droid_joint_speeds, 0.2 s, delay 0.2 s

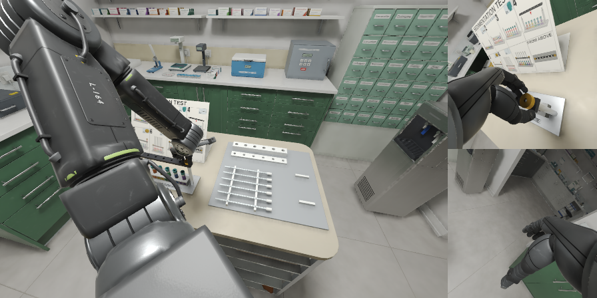R joints 4 123 5 133 83 -64 82, 415 -340 1177, 0 0 -100, 88 -48 0, 81, tips 13 -10 103, 18 89 104, 3 90 105, -11 90 102, -24 88 86. L joints 6 133 -49 139 55 -57 142, 251 507 1019, 0 0 -100, -5 -100 0, 33, tips 12 -16 105, 20 -62 106, 5 -62 105, -8 -34 55, -18 -32 50. Torso joints 784. Base. Head 54 41. Camera 102 68 1463, 45 61 -65, 80 -59 0

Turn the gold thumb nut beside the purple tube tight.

[0.00, 0.00, 0.00, 0.00, 0.00, 0.00, 0.00, 0.00, 0.000, 0.000, 0.000, 0.000, 0.000, 0.000, 0.000, 0.000, 0.000, 0.000, 0.000, 0.000, 0.000, 0.000, 0.000, -0.01, -0.02, 0.00, 0.00, -0.02, -0.01, 0.01, 0.78, 0.000, -0.013, 0.000, 0.000, 0.009, 0.000, 0.000, 0.013, 0.000, 0.000, 0.000, 0.000, 0.000, 0.000, 0.000, 0.000, 0.000, 0.000, 0.00, 0.00, 0.00]
